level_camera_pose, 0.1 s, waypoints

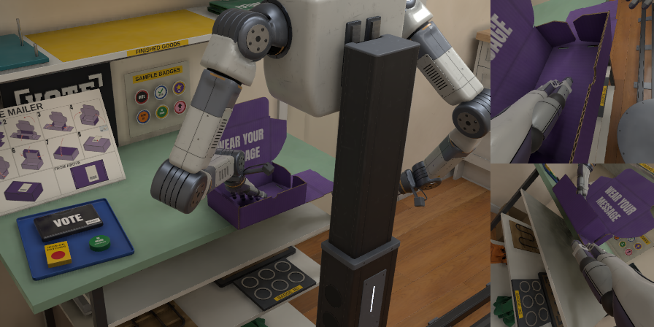R 365 980 1532, -33 92 21, -94 -35 6, 29, tips 56 104 74, 26 143 96, 4 153 102, -18 145 97, -40 123 85. L 12 936 1432, 8 97 -21, -21 -19 -96, 31, tips 55 -104 74, 26 -143 96, 5 -156 99, -18 -144 98, -40 -123 85. Base. Camera 1766, 0 47 88, 100 0 0
R591745633467592521406465506029t500500500i500500500m500500500r500500500l500500500 L503734608508597479479481404031t500500500i500500500m500500500r500500500l500500500 B500500500

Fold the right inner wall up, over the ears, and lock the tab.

R589757636468592523406466507029t501500500m500499501 L503736606508595471479473406016m497517516r502505505l500501500
